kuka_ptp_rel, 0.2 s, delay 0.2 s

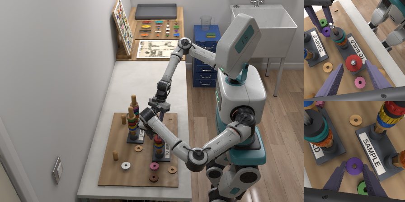R joints 109 29 -123 104 -84 42 15, 497 -55 53, 21 31 -93, 82 -57 0, 48. L joints 85 44 -71 91 -74 97 -64, 465 164 162, -15 -34 -93, -92 39 1, 63. Torso joints 366. Base. Camera 386 1319 1335, 7 -78 -62, -100 -6 -4

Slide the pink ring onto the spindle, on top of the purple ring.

R: PTP_REL {A1 3.48, A2 -0.38, A3 3.79, A4 -0.33, A5 4.46, A6 4.78, A7 -0.48}
R: GRIP(38.4)
L: PTP_REL {A1 -3.59, A2 2.08, A3 -0.57, A4 -2.10, A5 -1.73, A6 -2.30, A7 -6.14}
